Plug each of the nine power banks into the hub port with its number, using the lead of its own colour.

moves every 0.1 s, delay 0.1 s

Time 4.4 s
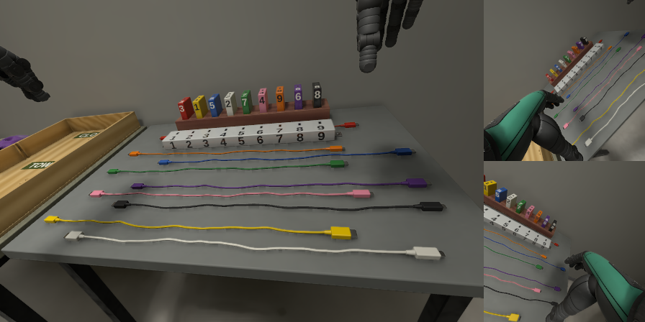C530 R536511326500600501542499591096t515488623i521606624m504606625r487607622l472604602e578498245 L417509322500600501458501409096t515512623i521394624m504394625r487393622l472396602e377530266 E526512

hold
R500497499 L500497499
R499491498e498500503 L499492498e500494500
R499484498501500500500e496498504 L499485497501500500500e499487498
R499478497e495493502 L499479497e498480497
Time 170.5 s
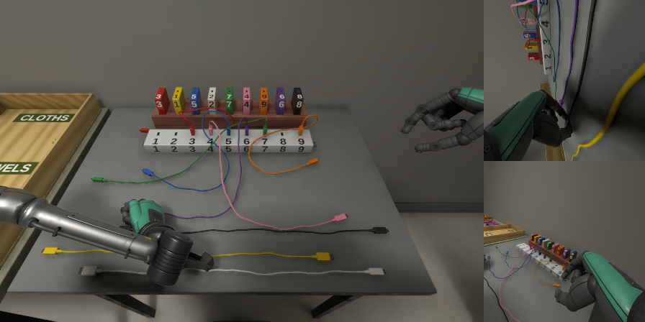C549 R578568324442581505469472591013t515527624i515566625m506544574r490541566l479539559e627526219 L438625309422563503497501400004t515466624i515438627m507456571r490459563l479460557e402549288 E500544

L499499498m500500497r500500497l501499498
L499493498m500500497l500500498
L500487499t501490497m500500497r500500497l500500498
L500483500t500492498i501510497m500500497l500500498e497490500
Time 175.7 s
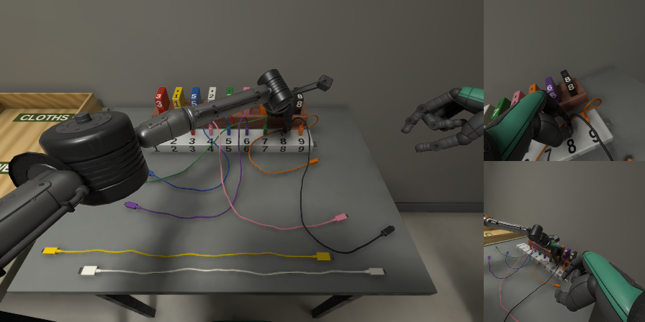C549 R578568324442582505469472591013t515527624i515566625m506544574r490541566l479539559e627526219 L537608380528596503498504400005t515468625i516440626m506455562r490457556l478459551e456553299 E500544

L498503500
L496501500
L494500500
L493500500500499500500t501488496i502513496
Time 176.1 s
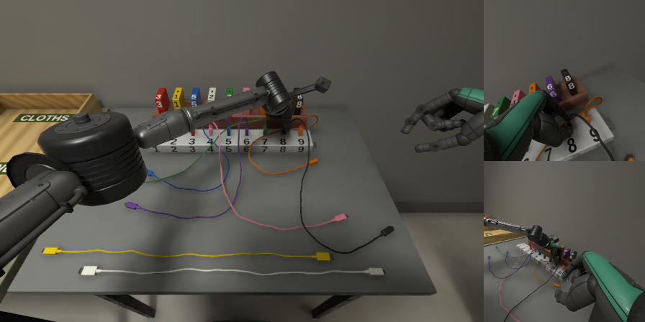C549 R578568324442581505469472591013t515527624i515566625m506544574r490541566l479539559e627526219 L536609380528596503498504400005t516468624i516440626m506455562r490457556l478459551e455553299 E500544

L492500500t501486496i502515495
L493500499t501484495i502517494
L493500500500499500500t501482494i503518493
L496501500t501480493i503520492
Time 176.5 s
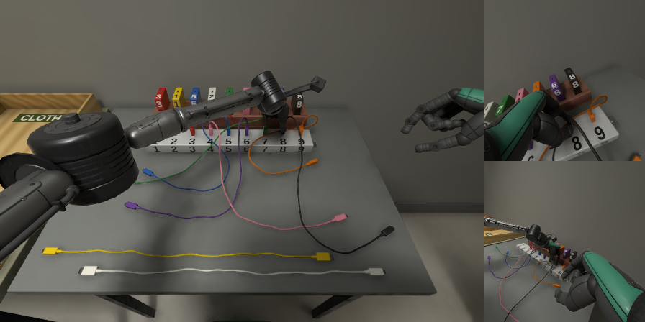C549 R578568324442581505469472591013t515527624i515566625m506544574r490541566l479539559e627526219 L533608380528596504499504400005t516467624i515440626m506455562r490457556l478459551e452553300 E500544

L499502500t501482494i503518493
L500502500t501484495i502516495
L500503500t501483494i503517494
Lt501480493i503520493
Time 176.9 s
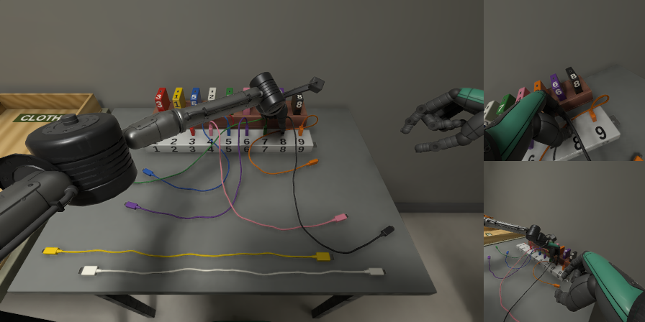C549 R578568324442582505469472591013t515527624i515566625m506544574r490541566l479539559e627526219 L533609380528596504500504400005t516467624i516440626m506455562r490457556l478459551e452553300 E500544

Lt501480493i503521492
hold
hold
L499504500499502501500t503471488i506530486m500500501
L499505501500504501500t503465483i507535481
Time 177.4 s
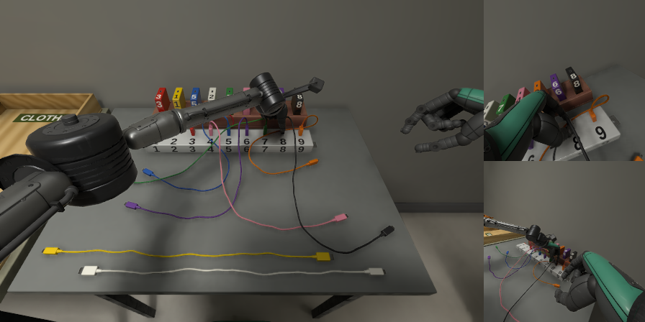C549 R578568324442582505469472591013t515527624i515566625m506544574r490541566l479539559e627526219 L533609380528596504500504400005t515467624i515440626m506455562r490457556l478459551e452553300 E500544

L500508500500504501500t504464483i508536481
L500511500500503500500
L500512500
L499512500
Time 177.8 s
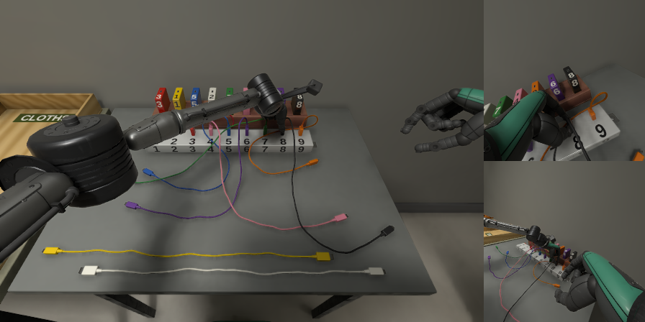C549 R578568324442582505469472591013t515527624i515566625m506544574r490541566l479539559e627526219 L533610380528596503495504400004t516466624i516440626m506455563r490457556l478459551e452554300 E500544

L499511500499500501500i508537480
hold
hold
R495505503500502495500t500499500 L499507500t504465483
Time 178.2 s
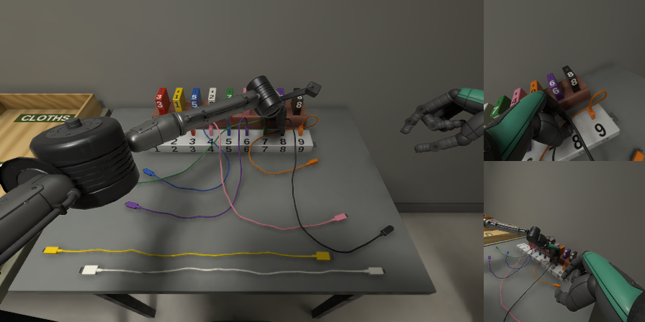C548 R578568325442582505469472591013t515527624i515566625m506544574r490541566l479539559e627526219 L533611380529596503494505400004t516466624i516441626m506455563r490457556l478459551e452554300 E500544

R490510504500503490500t500505499i500495499m500500499 L500504500t502474489i505528487m500500502r500501502l501500501
R485514509500505485500t500501500i500499500m500499500 L500502500t500492497i502509496m500501503r500501503l501501503
R482516514500506482500t501507499i501494499m500500499r500500499 L500499499t499504500i499495499m500501509r500502508l501503506
R480517517500506481500t500498501i500502501m500500501r499500500 L499492500t499506500i499493499m500501506r500502507l501502507
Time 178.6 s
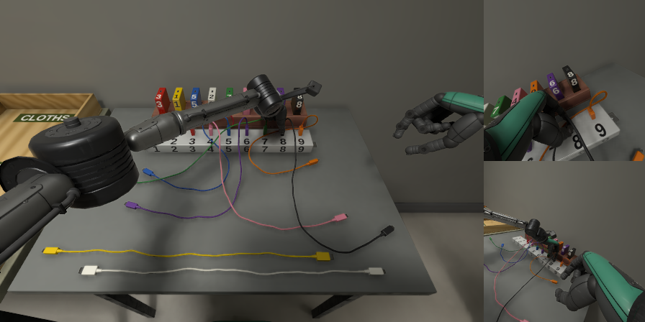C549 R575572326453588507469476592009t515530624i515564625m506543574r490541566l479539559e627525221 L533611380528596502495504400004t516467624i516440626m506455565r490458558l478459552e452554300 E500544

R481517516500506481500 L496482500t499507501i499494500m500500503
R481517512500506481500r500500501 L493467499t499504500m500500502r500501503l500500502e484485506
R481517507501506481500 L489456497i500499500m500500502r500500502l500500501e478480506
R481518502501507480500 L485452490501502499500i500501500m500500502e469481505
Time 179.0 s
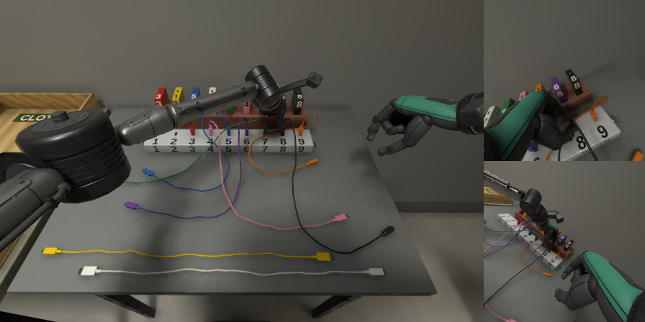C549 R567580332482598509472486595011t515528625i515566626m506543575r490540566l479539559e627532234 L531601379528596502495504400014t515473624i515433625m506456571r490460565l479461559e446549301 E500544

R481517498501507480500 L481454481501503497500t500499500m500500502
R481518495501507481500 L477464469502504496500
R481518494501506481500 L473473462502505495500
R481519493501506480500 L468481460502506495500m500500501
